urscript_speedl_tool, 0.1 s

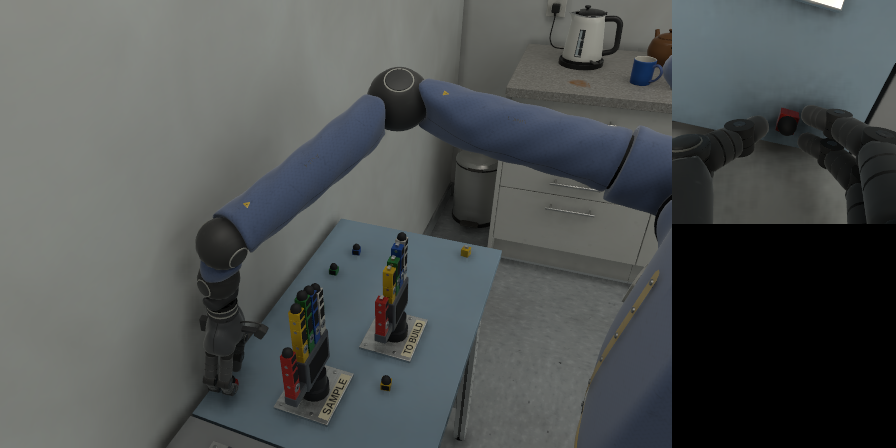R -260 905 818, -7 100 4, -23 2 -97, 30, tips 0 -27 177, 15 26 178, -15 26 178. Base. Camera 941, -2 55 83, 100 4 0

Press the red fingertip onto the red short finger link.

speedl(in_tool([0.003, -0.001, 0.039, 0.00, 0.00, 0.00]), a=5)
rq_move(219)
set_thumb([0.000, 0.013, 0.000])
set_index([0.000, 0.000, 0.000])
set_middle([0.000, -0.013, 0.000])
set_base([0.000, 0.000, 0.00])
